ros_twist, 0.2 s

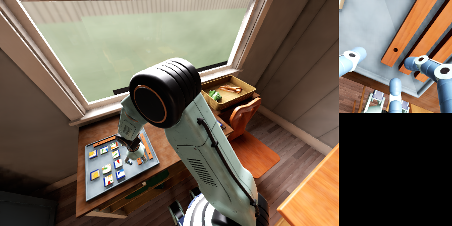R 363 197 55, 0 -1 -100, 0 -100 1, 49, tips 0 -53 146, 20 11 146, -20 11 147. Base. Camera 45 172 717, 61 -33 -72, -48 -88 0

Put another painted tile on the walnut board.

twist: {linear: {x: -0.030, y: 0.258, z: -0.018}, angular: {x: 0.00, y: 0.00, z: -0.01}}
gripper: {position: 0.049}
thumb: {thumb_x: 0.000, thumb_y: 0.000, thumb_z: 0.000}
index: {index_x: 0.000, index_y: 0.000, index_z: 0.000}
middle: {middle_x: 0.000, middle_y: 0.000, middle_z: 0.000}
cmd_vel: {linear: {x: 0.000, y: 0.000}, angular: {z: 0.00}}
